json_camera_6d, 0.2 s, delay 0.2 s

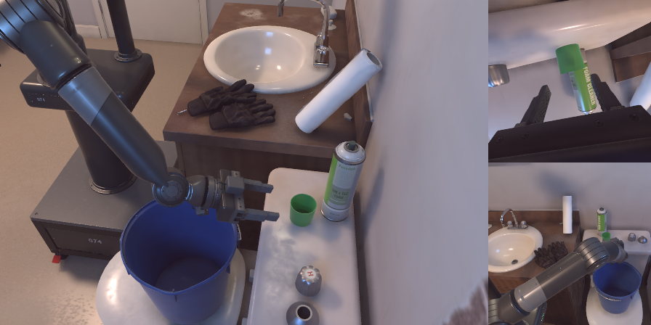R 57 88 842, 93 17 31, -11 -70 71, 70. Camera 1023, 0 -72 -70
{"arm": {"position": [0.057, 0.088, 0.842], "rotation": [-0.342, 0.694, 0.633, -0.106, -0.698, 0.708], "gripper": 0.070}}

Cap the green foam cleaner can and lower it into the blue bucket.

{"arm": {"position": [0.093, 0.101, 0.867], "rotation": [-0.342, 0.695, 0.633, -0.107, -0.698, 0.708], "gripper": 0.070}}
